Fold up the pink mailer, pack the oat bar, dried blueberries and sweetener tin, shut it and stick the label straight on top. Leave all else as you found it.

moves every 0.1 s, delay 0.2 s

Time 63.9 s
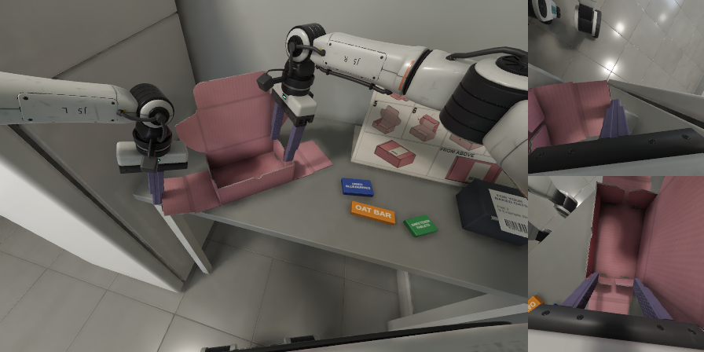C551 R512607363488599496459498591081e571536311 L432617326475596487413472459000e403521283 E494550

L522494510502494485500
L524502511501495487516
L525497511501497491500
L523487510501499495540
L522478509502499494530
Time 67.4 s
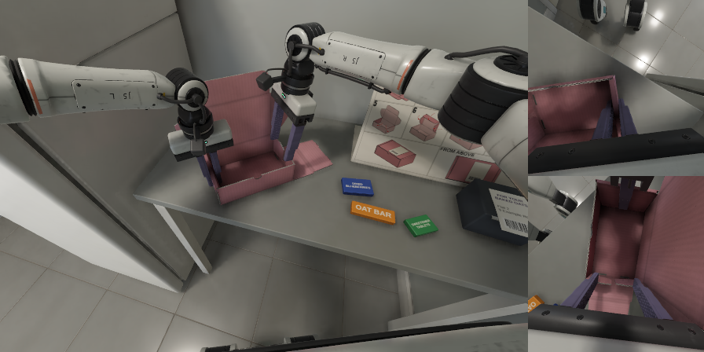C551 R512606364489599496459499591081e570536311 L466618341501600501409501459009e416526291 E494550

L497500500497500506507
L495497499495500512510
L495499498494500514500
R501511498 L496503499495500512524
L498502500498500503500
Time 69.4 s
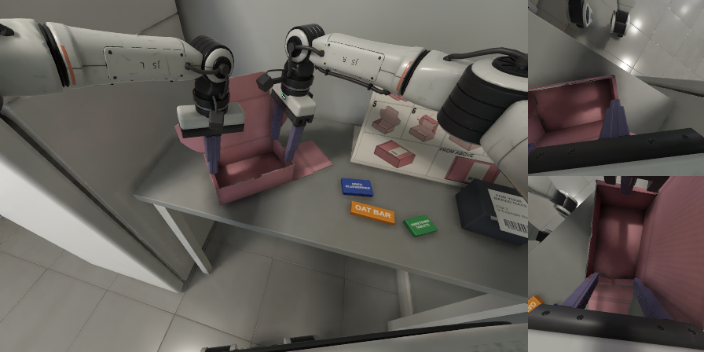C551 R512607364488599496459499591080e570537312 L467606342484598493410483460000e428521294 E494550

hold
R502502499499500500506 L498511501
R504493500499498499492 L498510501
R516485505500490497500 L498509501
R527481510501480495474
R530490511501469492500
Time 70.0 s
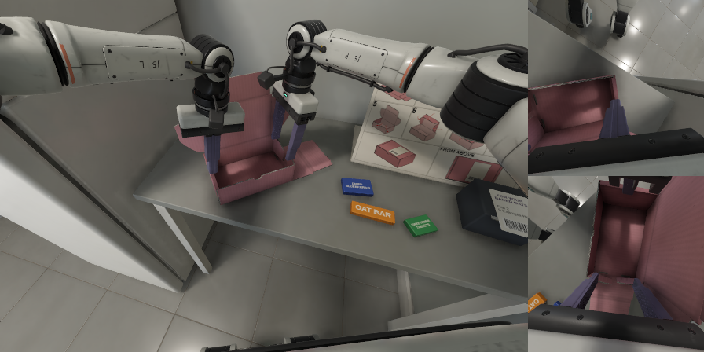C551 R515603364491599495453500588086e571534311 L467606341484598493410482460000e428520294 E494550

R525501509501461489460
R521507508502458488471
R521508508503457488475
R520507508502457488500
R519508509502457488486
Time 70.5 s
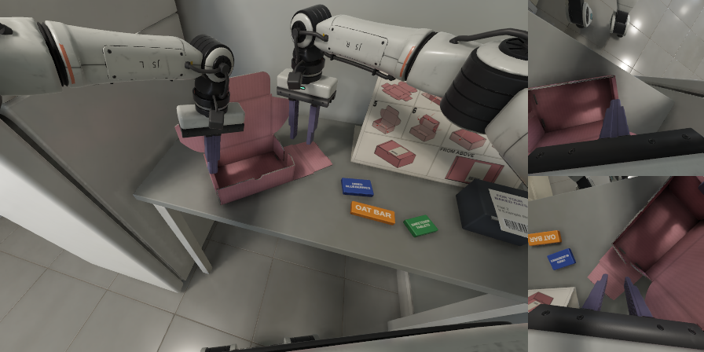C551 R529602369511599500408510538022e569532311 L467606341484598493410482460000e428520294 E494550

R521510511502457488500
R524514512501460487494
R527523514499471487500
R529532514498483488500
R527533513498493489500
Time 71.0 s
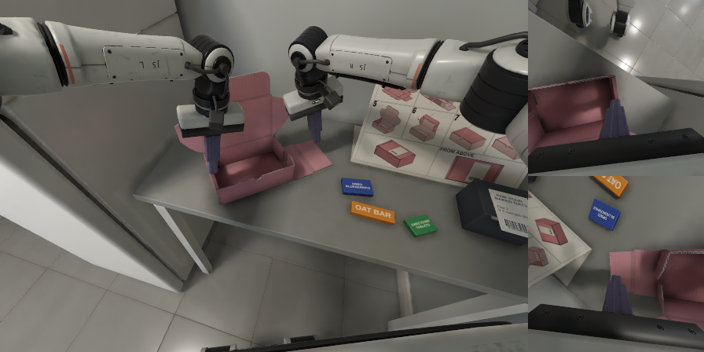C551 R541609375528594517411532469000e574533311 L467606342484598493410482460000e428520294 E494550

R522528510499499491500
R512516506
hold
hold
R500501501
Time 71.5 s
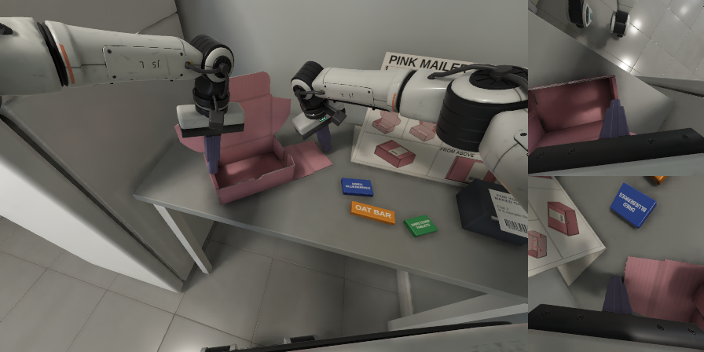C551 R550620379538591517417542463000e570539311 L467606341484598493410482460000e428520294 E494550

hold
hold
R500502501
R500503502
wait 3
R496504499
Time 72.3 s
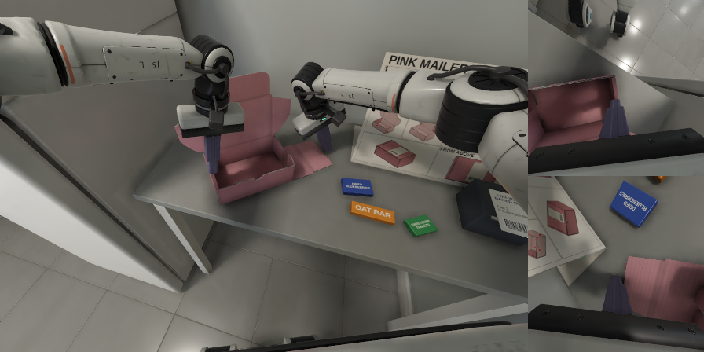C551 R551620379538591518417542463000e570539311 L467606341484598493410482460000e428520294 E494550

R493507498
R492507498
R494503498
R494499499
R494496499
R494491499 L499509501
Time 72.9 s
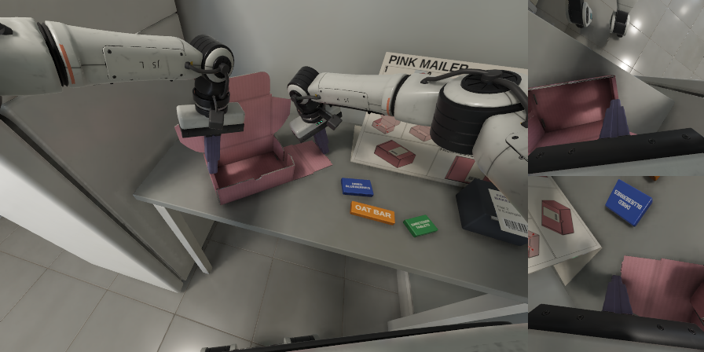C551 R549622378539590518417543464000e568540311 L467606341484598493410482460000e428520293 E494550

R493486499
R491480498499500502500
R489475497498500503500
R485471496496499508500
R481471494495499513500
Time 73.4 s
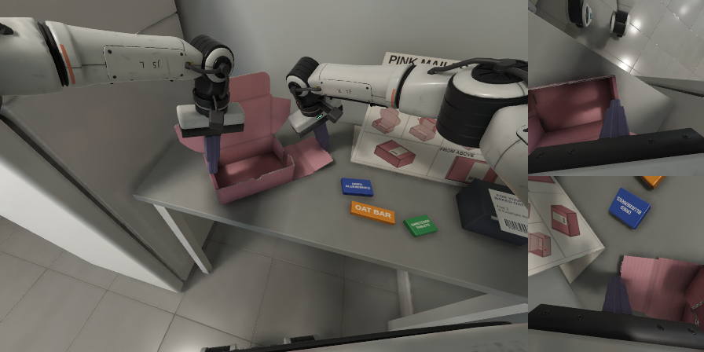C551 R547614377539591517417542464000e570535311 L467606341484598493410482460000e428520294 E494550

R478475492493500516500
R476479491492500518500
R476484491493500517500
R482489494495500512500
R513500507500500498500
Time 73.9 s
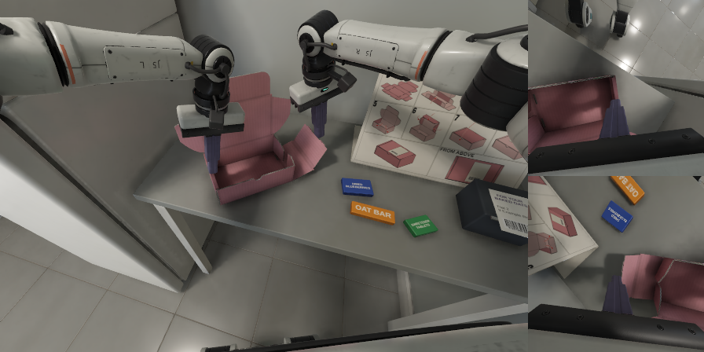C551 R538600373515599507410516460000e575530310 L467606341484598493410482460000e428520294 E494550

R543512520506500485500
R545529520507500483500
R531543514506500486500
R514548507504500492500
R503543503
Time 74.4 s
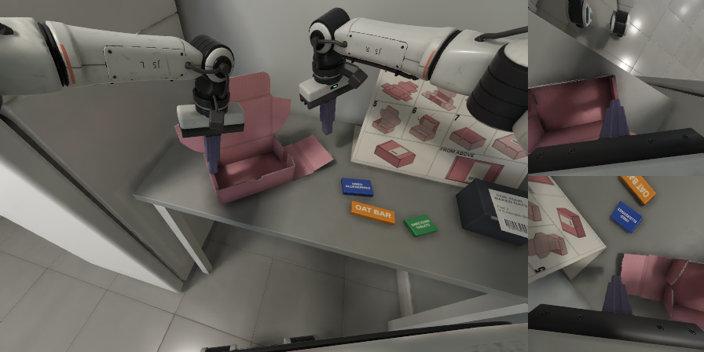C551 R549606378526596512413529461000e575534311 L467606342484598493410482460000e428520294 E494550

R495523499500500501500
R488501496498500503500
R487488496498500505500
R489486497497500507500
R485486495495500511500
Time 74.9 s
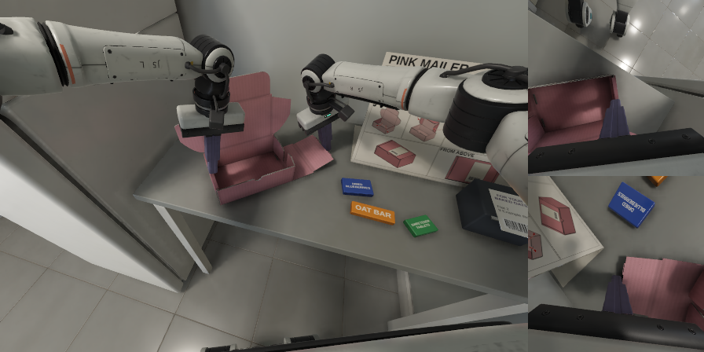C551 R549618378528595513413531461000e573538311 L467606341484598493410482460000e428520294 E494550

R481487493494500513500
R478495492495500513500
R476503491495500512516
R474498490496499508500
R475489490497499505540
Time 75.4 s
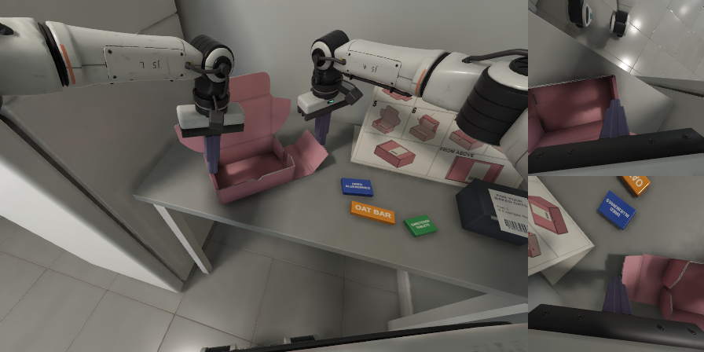C551 R541611375509599505409511460000e576537310 L467606342484598493410482460000e428520294 E494550

R478479492498500506540
R479480493497500508540
R478488492495500511540
R477496491494500514529
R475505490492500517500
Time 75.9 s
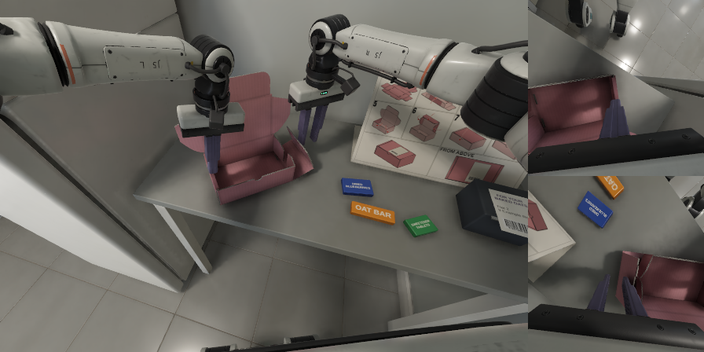C551 R529603369496600499409496459049e576534310 L467606342484598493410482460000e428520294 E494550

R472511489492500518495
R474511490494500513500
R478507492497500506489
R479505492
R481504493501500498486
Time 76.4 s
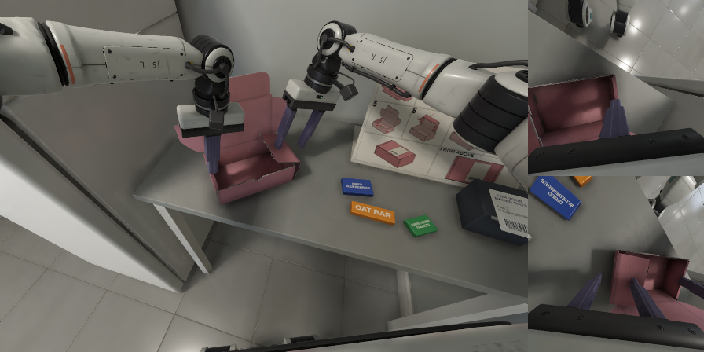C551 R517605364471595487414468461068e577540310 L467606341484598493410482460000e428520294 E494550

R489507496503500493500
R495510500504500490493
R500514502505500488500e487493503
R500518501505500487493
R502520502504500488500
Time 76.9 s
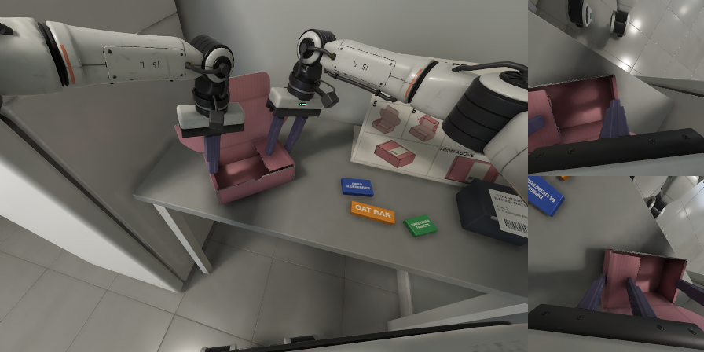C551 R510608361480598491411478460048e572539311 L467606342484598493410482460000e428520294 E494550

R502520501504500490488
R503519502503500492500
R501519500501499495495
R501518501500500498500
R501516501499500501490
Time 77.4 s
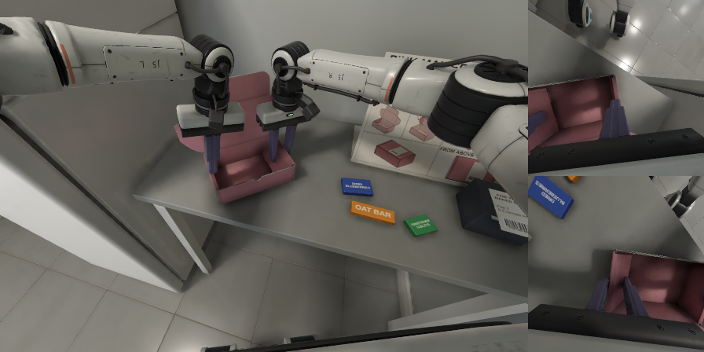C551 R512615362500600500409500459030e566538311 L467606342484598493410482460000e428520294 E494550

R504510502499500501490
R506509503500500500490
R507507503500500499490
R506506503500500498490
R506505503
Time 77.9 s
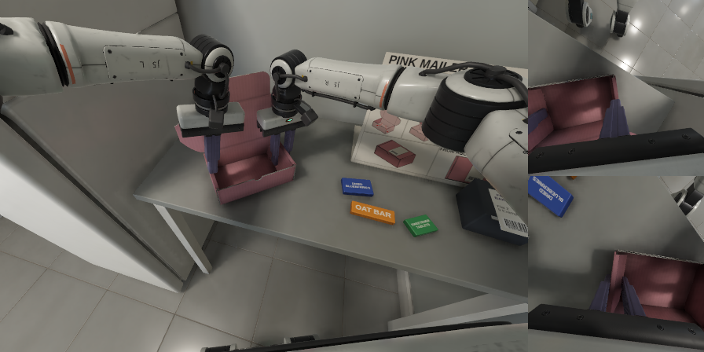C551 R512618362498600500409498459024e567540311 L467606342484598493410483460000e428520294 E494550

R506503503
hold
hold
hold
R501501500501500498510
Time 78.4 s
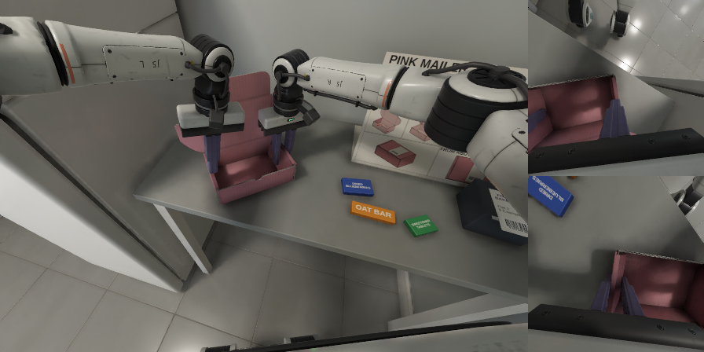C551 R513618362498600499409498459023e567540311 L467606342484598493410482460000e428520294 E494550

R497499499501500498507
R496503499
R497508500500500498490
R501508501500500499490
R509505504500500499467
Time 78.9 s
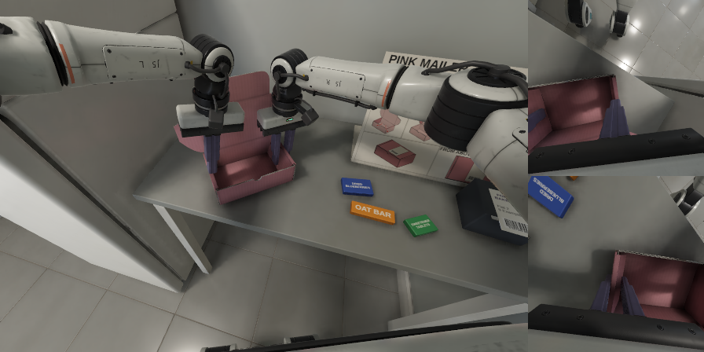C551 R512618362499600500409499459028e566540311 L467606342484598493410482460000e428520294 E494550

R507501503
R505500503
R504498502
R503497502
hold
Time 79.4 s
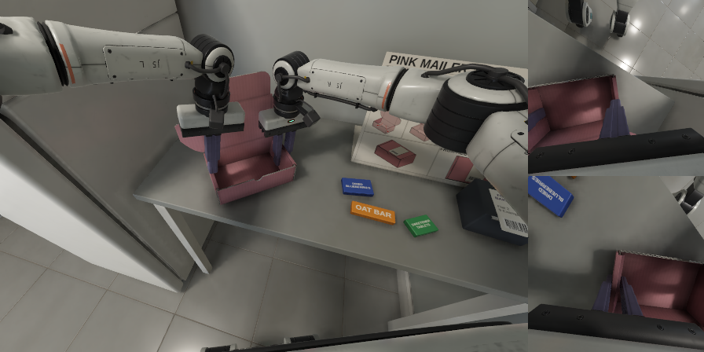C551 R513618362499600500409499459016e568540311 L467606342484598493410482460000e428520294 E494550

hold
hold
hold
R501498502502499494510
R503496502505500489500
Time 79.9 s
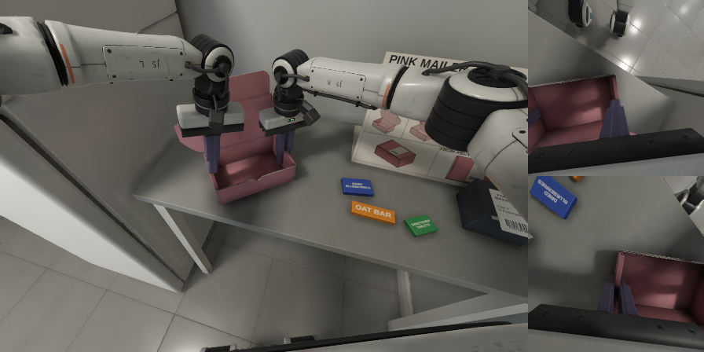C551 R514618363501600500409501459009e567539311 L467606342484598493410482460000e428520293 E494550

R503499502505500487500
R503505502504500489524
R500503501501500498500
R496494499497500507500
R496484499496499509500
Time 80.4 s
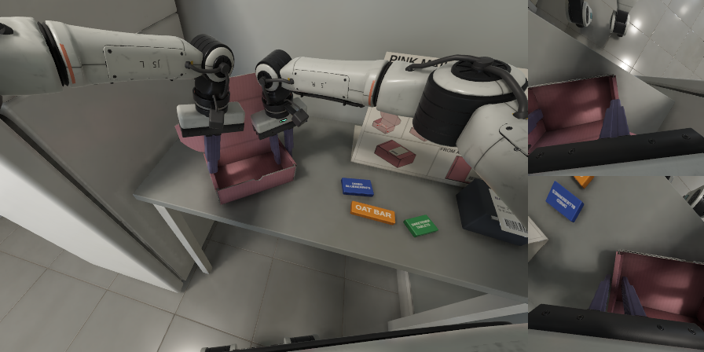C551 R515617363516599507410517460034e562537311 L467606342484598493410482460000e429520293 E494550

R498477500498499506500
R499472501500500500500
R499472500501501495466
R498483500502500493500
R499498501503500492500
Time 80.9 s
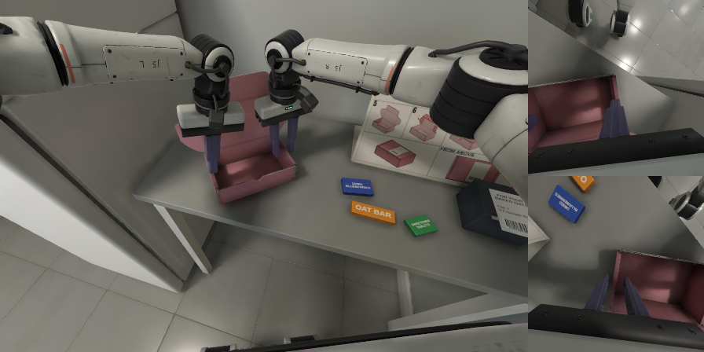C551 R513606362507600504409508459034e564531311 L467606342484598493410482460000e428520293 E494550

R499508501
R500511501501500498500
R500513501
R499514501
R499513501
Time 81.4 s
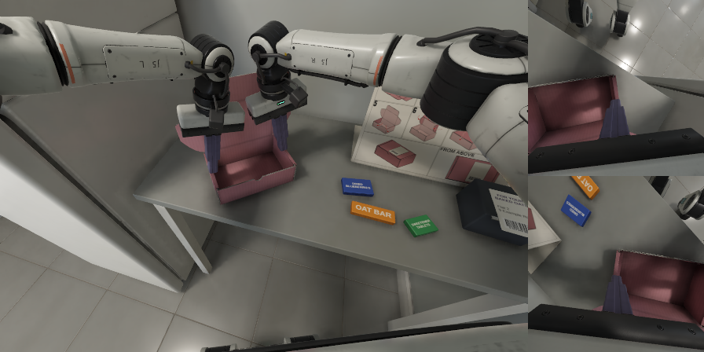C551 R513605362516598507410518460000e561531311 L467606342484598493410482460000e428520294 E494550

hold
hold
R501508501499500501510 L498506500500499500510
R504491500500500503509 L495488499500495500506
R510473499503501506535 L490469497501489499510
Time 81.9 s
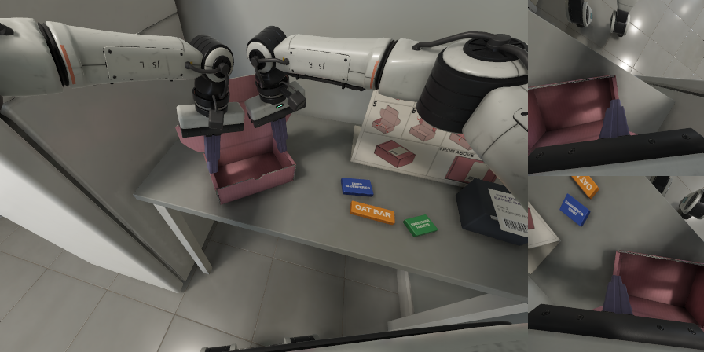C551 R513606363516598508410518460000e560532312 L467606342484598493410483460000e428520294 E494550

R522470494507506512500 L484464494504480498500
R533482487509513516532 L479475490504472499507
R534494484508524513500 L476485491504468498500e472484486
R530499483504534507521 L475488492504467498508e472484484
R525500482501539503500 L473488490504467498500
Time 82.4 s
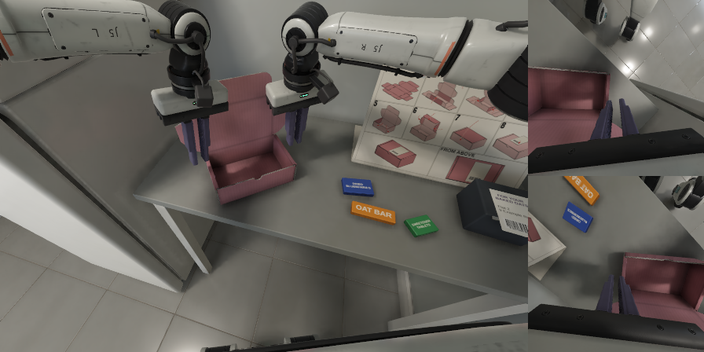C551 R524596359500599517403504474033e590526306 L459593338488599493429487431017e416511287 E494550

R524501483500540501500 L474489491504467498505
R523502483500540500500 L477490492504469499500
R522502483500540500504e508495495 L480491493503474499500
R522501482499540500500 L488494495502484499500
R522501482499540500500
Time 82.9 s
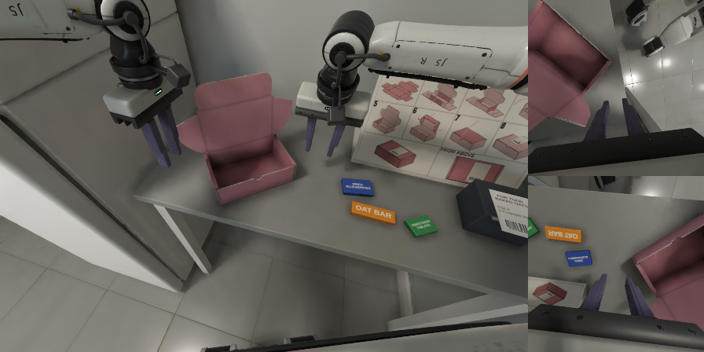C551 R538596349508598518411500545047e599525302 L446587333494600497481496402030e402505277 E494550

R521502482499540500500
R521502482500540500503 L500501501
R521502481500539500500
R522502480499539500500
R523506478499538500500e516501489
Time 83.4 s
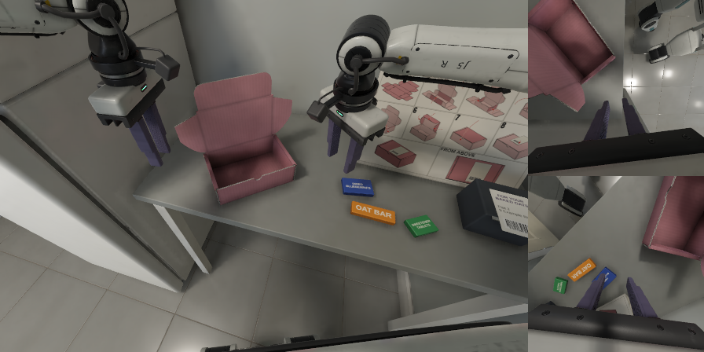C551 R550597340518598507466499594050e604525299 L444586332496600498490497401030e401505276 E494550

R525511477500536500500
R527517476500527500500
R528524476499516500500
R524525480500507500500
R518521485500502500500
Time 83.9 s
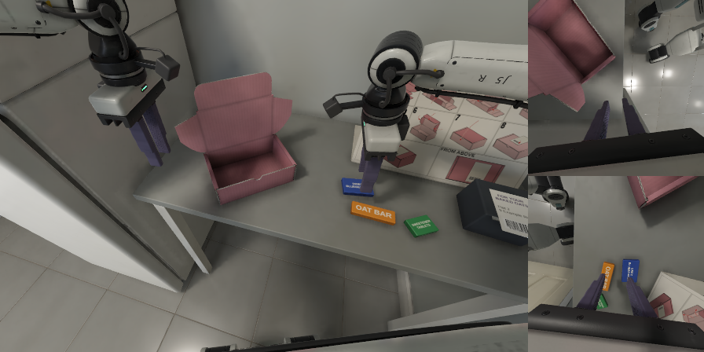C551 R563603328518598495526500597050e616529291 L444586332496600498490497401030e401505276 E494550

R510512491
R504504497
hold
hold
hold
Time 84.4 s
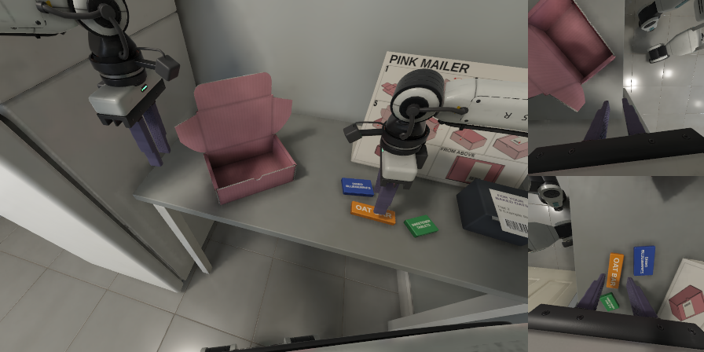C551 R570610322518598494529500596050e621531286 L444586332495600498490497401030e401505276 E494550

hold
R499499499 L500500499
hold
R500499500 L500499499
hold
L500500500
R500500499
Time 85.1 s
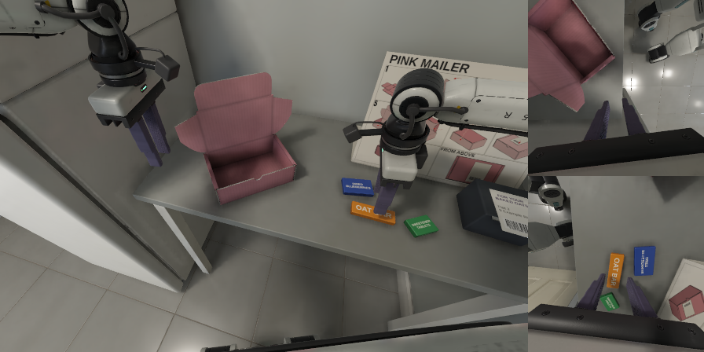C551 R570610322518598494529500596050e620531286 L444586332495600498490497401030e401505276 E494550

R502500496 L502500499 B502500502
R504500493500501500500 L504500496500501500500 B505500506
R504500490 L505500493 B508500510
R505500487500501500500 L505501491500501500500 B511500512
R506500486 L506500491500501500500 B512500512
R507501487500502500500 L507500494500501500500 B511500511
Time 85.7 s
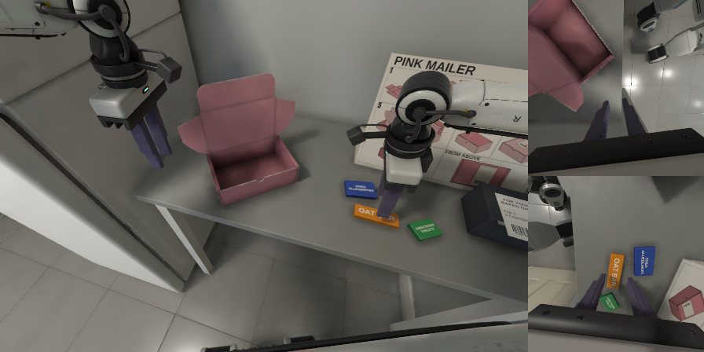C551 R572610319518598494530500595050e623531284 L446586330495600498489497401030e400504275 E494550

R506501489 L507500496500502500500 B508500509
R505500492499502500500 L507500498 B504500505
R505500494 L506500501500501500500
R505500496500501500500 L506500502500501500500e507497503
R503500497500501500500 L505499502500501500500
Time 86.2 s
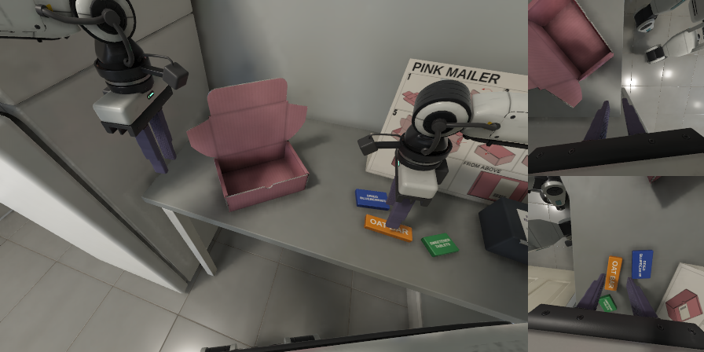C551 R575610313518598494533500594050e627532278 L449586327495600498486498401030e402504276 E494550

R502500498 L503499502500501500500
hold
hold
R500503500 L500500500
R500515500500501500500
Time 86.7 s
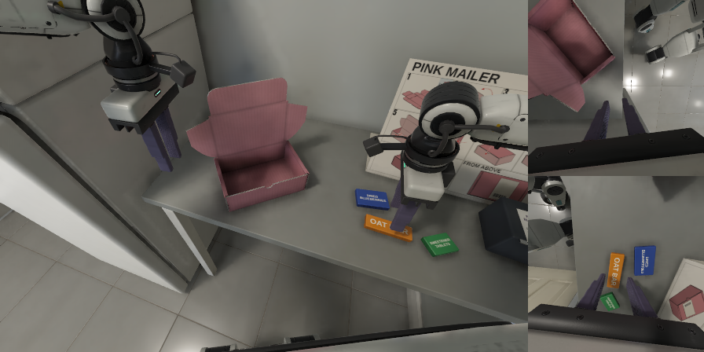C551 R576610312518598493534500594050e628532277 L451585328495600498485497401030e404503276 E494550

R500528499500503500500
R501529499
R501521500
R500511500
hold
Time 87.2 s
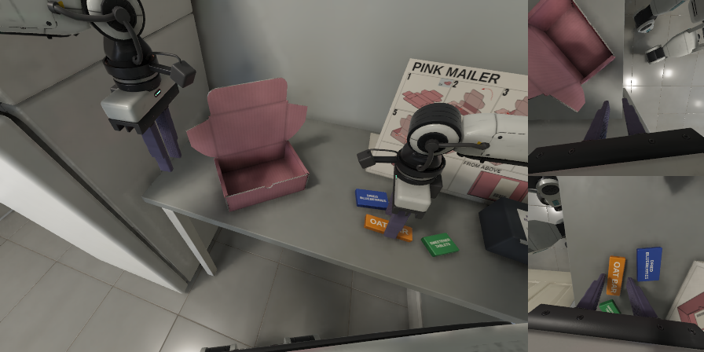C551 R577620311518598493537500593050e627536279 L451585328495600498485497401030e404503276 E494550

hold
R500500500500500500460
R500500500500500500460
R500500500500500500460
R500500500500500500460
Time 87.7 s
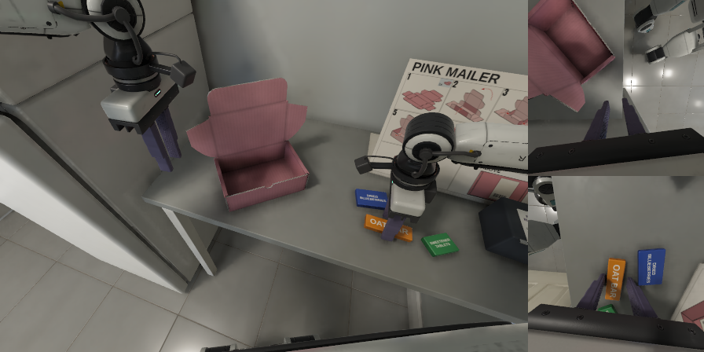C551 R577622312517598493537500593040e627536279 L451585329495600498485497401030e404503276 E494550

hold
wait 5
R496482503
R492464507500499500500
R489454511500496499500
R486454513500491499500e488481514
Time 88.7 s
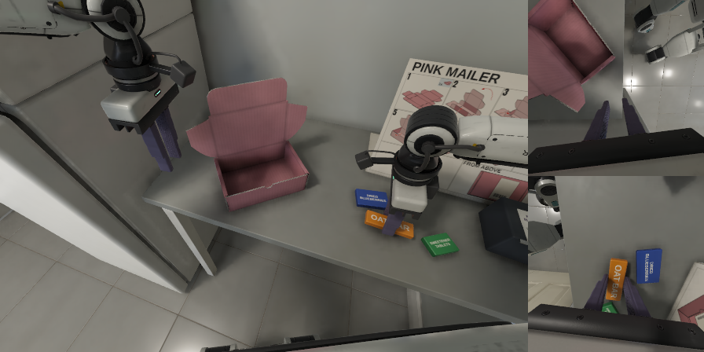C551 R575614313517598493536500593035e626534279 L451585328495600498485497401030e404503276 E494550

R481463519500479500500
R477475523500467500500
R476487525500461500500
R476495524500460500500
R476499523500459500500
